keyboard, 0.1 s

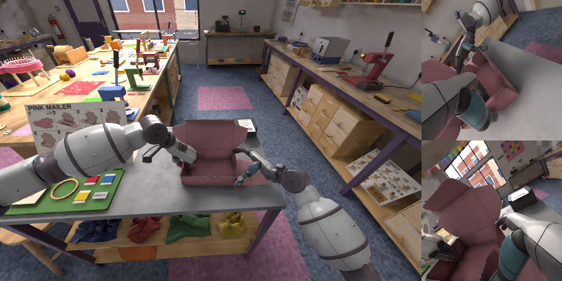R 99 557 447, -91 41 3, 3 -1 100, 119, tips 22 -37 137, 30 153 137, 6 153 138. L -119 566 460, -16 95 27, -98 -17 3, 0, tips 24 -48 151, 24 -71 153, 9 -56 77. Base. Head 0 42. Camera 605, 0 67 74, 100 0 0

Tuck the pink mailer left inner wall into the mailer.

L> f3
